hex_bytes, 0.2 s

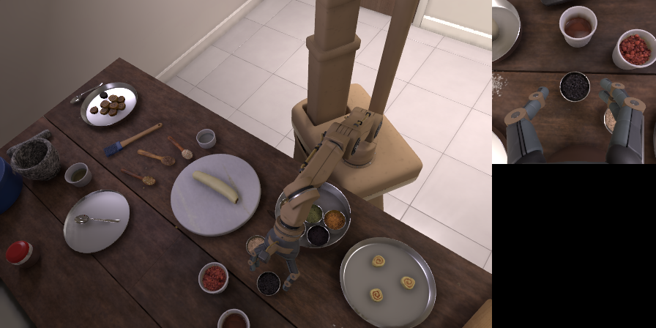R -47 804 215, -35 80 -48, -81 0 59, 71, tips 0 -43 122, 10 42 123, -10 42 123. Camera 874, -11 83 54, 99 13 0

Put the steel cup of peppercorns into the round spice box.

80C80081B8138057D7537800800800800800800800800800
